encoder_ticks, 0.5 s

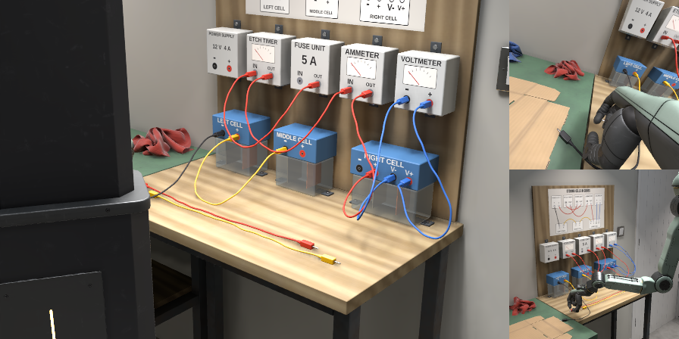R joints 4 8 93 -31 -70 75, 645 -125 45, 32 7 -94, 33 -94 4, 9, tips 22 36 129, 23 76 131, 8 52 89, -14 48 79. Torso joints 758. Base. Camera -955 -41 592, 91 -26 -33, -27 -96 0
2096,2137,3105,1700,1255,2905,9,22,36,129,23,76,131,8,52,89,-14,48,79,758,0,0,2048

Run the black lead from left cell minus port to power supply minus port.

2062,2140,3074,1684,1251,3013,9,22,36,128,23,76,131,8,52,89,-14,48,79,758,0,0,2048
